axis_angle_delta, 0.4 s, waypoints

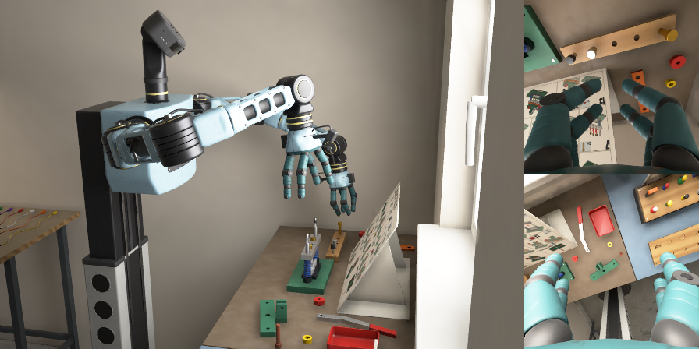R 513 -198 1192, 16 -6 -98, -34 -94 0, 112, tips 19 -66 131, 19 66 131, -19 66 131, -19 -66 131. L 524 419 931, 19 -7 -98, 26 97 -2, 23, tips 18 20 131, 19 -19 131, -19 -20 131, -19 19 131. Base. Camera 754 -1502 1581, -25 93 -26, 97 26 -2

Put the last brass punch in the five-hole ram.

right position: 0.0 0.0 0.0; rotation: 0.35 0.91 -0.22 0.1; thumb: 0.0 0.0 0.0; index: 0.0 0.0 0.0; middle: 0.0 0.0 0.0; ring: 0.0 0.0 0.0
left position: -1.5 10.0 -4.5; rotation: 0.87 -0.19 0.46 1.1; gripper: 2.3; thumb: 0.0 0.0 0.0; index: 0.0 0.1 0.0; middle: 0.0 0.0 0.0; ring: 0.0 0.0 0.0
base: 0.0 0.0 0.0
